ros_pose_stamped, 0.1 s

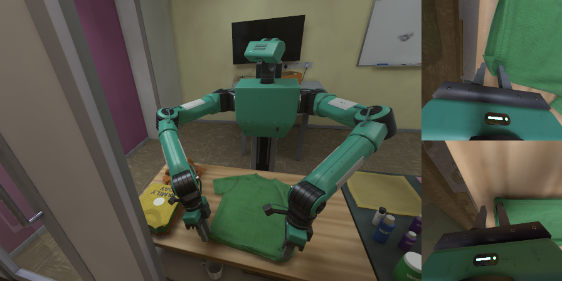R 764 -154 837, 13 31 -94, -99 0 -13, 25. L 763 110 842, 14 -17 -98, -99 3 -15, 28. Base. Camera 1183 34 1458, -83 -28 -48, -28 96 -7
right_pose: {position: {x: 0.7638, y: -0.1540, z: 0.8368}, orientation: {x: -0.705, y: 0.688, z: 0.064, w: 0.158}}
right_gripper: {position: 0.0255}
left_pose: {position: {x: 0.7632, y: 0.1099, z: 0.8418}, orientation: {x: 0.688, y: -0.718, z: 0.110, w: 0.007}}
left_gripper: {position: 0.0276}
base: {forward: 0.0000, left: 0.0000, turn_left: 0.000}

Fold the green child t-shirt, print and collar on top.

right_pose: {position: {x: 0.7611, y: -0.1649, z: 0.8667}, orientation: {x: -0.706, y: 0.688, z: 0.062, w: 0.160}}
right_gripper: {position: 0.0305}
left_pose: {position: {x: 0.7581, y: 0.1154, z: 0.8728}, orientation: {x: 0.687, y: -0.719, z: 0.104, w: 0.000}}
base: {forward: 0.0001, left: -0.0001, turn_left: 0.000}
